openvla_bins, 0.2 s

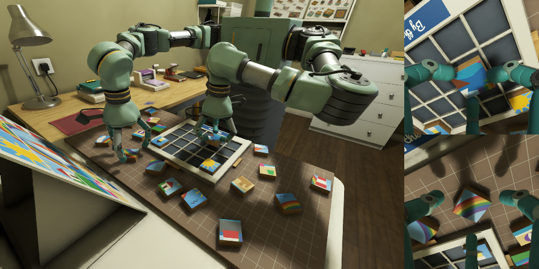R -220 38 548, -5 85 53, -2 -53 85, 80, tips 0 -48 146, 42 24 146, -42 24 146. L 40 12 601, -5 85 53, 82 34 -47, 45, tips 0 29 132, 28 -14 133, -28 -14 132. Base. Camera 377, 4 -86 -52

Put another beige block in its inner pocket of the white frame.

129 135 132 127 129 126 134 128 132 126 125 126 127 131 126 127 128 132 131 128 128 128 53 128 128 128 128 128 128 128 128 128 128 128 128
